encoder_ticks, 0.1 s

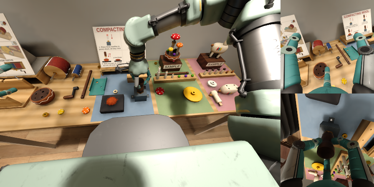R joints 117 13 -115 104 141 -85 122, 423 -33 119, -8 -5 -100, 95 -32 -6, 29, tips 0 -23 145, 19 9 144, -20 10 144. L joints 0 46 64 129 -124 99 -106, 384 480 271, 95 -24 -20, -16 -92 35, 142, tips 0 82 147, 71 -41 147, -71 -41 147. Torso joints 274. Base. Head -5 55. Camera 96 -4 499, 57 -5 -82, -9 -100 0
3377,2201,741,3234,3657,1082,3436,29,0,-23,145,19,9,144,-20,10,144,2047,2568,2774,3518,638,3172,842,142,0,82,147,71,-41,147,-71,-41,147,274,0,0,2048,1990,2671

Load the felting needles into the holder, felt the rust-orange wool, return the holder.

3378,2201,738,3234,3657,1087,3446,14,0,-6,136,5,-2,136,-5,-3,135,2048,2568,2774,3518,638,3173,842,142,0,82,147,71,-41,147,-71,-41,147,274,0,0,2048,1990,2671
